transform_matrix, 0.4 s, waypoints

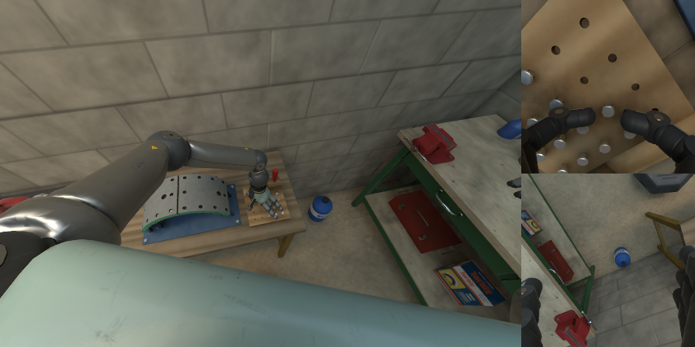R 358 -492 1359, 0 0 -100, 0 100 0, 126, tips 0 -75 145, 23 74 147, 0 74 147, -23 74 147. L 499 84 829, 0 0 -100, 36 93 0, 21, tips 0 20 129, 23 -100 131, 0 -18 131, -23 -102 129. Base. Head 10 56. Camera 126 12 1651, 55 10 -83, 17 -98 0
right matrix: -1.000 0.000 -0.002 0.358 0.000 1.000 0.001 -0.492 0.002 0.001 -1.000 1.359; gripper: 0.126; thumb: 0.000 -0.075 0.145; index: 0.023 0.074 0.147; middle: 0.000 0.074 0.147; ring: -0.023 0.074 0.147
left matrix: -0.932 0.363 -0.002 0.499 0.363 0.932 -0.004 0.084 0.001 -0.005 -1.000 0.829; gripper: 0.021; thumb: 0.000 0.020 0.129; index: 0.023 -0.100 0.131; middle: 0.000 -0.018 0.131; ring: -0.023 -0.102 0.129
base: 0.000 0.000 0.000
head: 0.174 0.978

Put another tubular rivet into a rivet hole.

right matrix: -1.000 0.001 -0.002 0.358 0.001 1.000 0.001 -0.492 0.002 0.001 -1.000 1.359
left matrix: -0.932 0.362 -0.002 0.496 0.362 0.932 -0.003 0.082 0.001 -0.004 -1.000 0.828; gripper: 0.011; thumb: 0.000 0.015 0.129; index: 0.023 -0.102 0.129; middle: 0.000 -0.013 0.131
head: 0.172 0.978
